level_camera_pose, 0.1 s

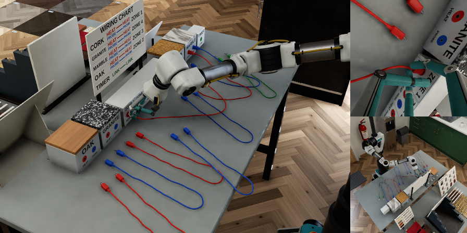R -134 892 1120, -44 87 23, -77 -49 41, 25, tips 0 37 173, 8 5 198, -8 6 198. Base. Camera 936, 0 62 78, 100 0 0
R466723530456587523423451541025t500500500i500500500m500500500 B500500500

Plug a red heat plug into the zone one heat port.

R467723530456587523423451541037t500500499i509507500m491507500
